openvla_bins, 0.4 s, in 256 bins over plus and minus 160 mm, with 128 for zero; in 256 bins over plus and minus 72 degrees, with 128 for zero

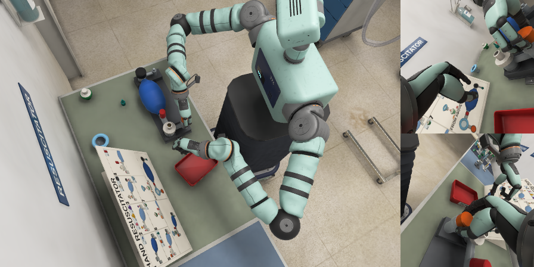R -59 -59 1166, -8 37 92, 23 91 -35, 28, tips 13 18 104, 20 59 105, 5 59 105. L -79 61 1074, -49 35 80, 83 46 31, 13, tips 13 -22 105, 13 -57 105, 6 -37 62. Base. Camera 1156, 8 -38 -92

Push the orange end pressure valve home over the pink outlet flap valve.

127 131 134 128 128 128 43 128 126 129 128 128 128 128 128 128 128 128 128 128 128 128 40 128 128 128 128 128 128 128 128 128 128 128 128
